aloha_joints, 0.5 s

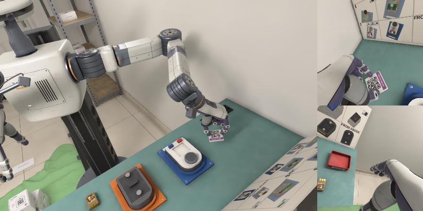R joints 111 16 -86 114 -104 96 -83, 449 35 268, 0 0 -100, 100 0 0, 96, tips 15 -12 123, 21 106 124, 4 106 125, -13 107 122, -28 104 102. L joints 94 103 -101 113 50 -85 94, 365 621 93, 1 -1 -100, -18 -98 1, 20, tips 16 -22 124, 16 -69 125, 7 -45 63, -11 -43 56, -22 -42 51. Torso joints 631. Base. Camera 864 425 631, -81 2 -59, 15 97 -17
[1.647, 1.794, -1.769, 1.971, 0.865, -1.480, 1.643, 0.21, 0.016, -0.022, 0.124, 0.016, -0.069, 0.125, 0.007, -0.045, 0.063, -0.011, -0.043, 0.056, -0.022, -0.042, 0.051, 1.933, 0.274, -1.493, 1.996, -1.819, 1.681, -1.444, 1.00, 0.015, -0.012, 0.123, 0.021, 0.106, 0.124, 0.004, 0.106, 0.125, -0.013, 0.107, 0.122, -0.028, 0.104, 0.102, 0.631, 0.000, 0.000, 0.000]

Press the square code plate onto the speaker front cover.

[1.631, 1.976, -1.751, 2.062, 1.009, -1.023, 0.939, 0.05, 0.016, -0.033, 0.122, 0.017, -0.059, 0.123, 0.007, -0.045, 0.062, -0.010, -0.043, 0.056, -0.022, -0.042, 0.052, 1.932, 0.274, -1.495, 1.996, -1.821, 1.680, -1.444, 1.00, 0.015, -0.012, 0.123, 0.021, 0.106, 0.124, 0.004, 0.106, 0.125, -0.013, 0.107, 0.122, -0.028, 0.104, 0.102, 0.632, 0.000, 0.000, 0.000]
